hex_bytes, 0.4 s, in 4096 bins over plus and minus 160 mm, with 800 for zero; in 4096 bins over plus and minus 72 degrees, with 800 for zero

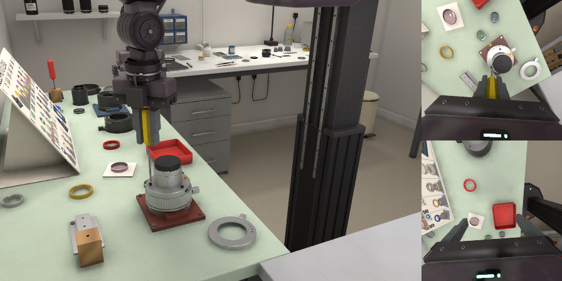R -186 296 985, 0 100 0, 91 0 41, 110. L -122 294 682, 1 100 0, 96 -1 -27, 20. Base. Camera 471, 0 40 92, 100 -1 0

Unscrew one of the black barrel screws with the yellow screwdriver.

8008008008008008000007FA7FA8687FE80269EFFF800800800
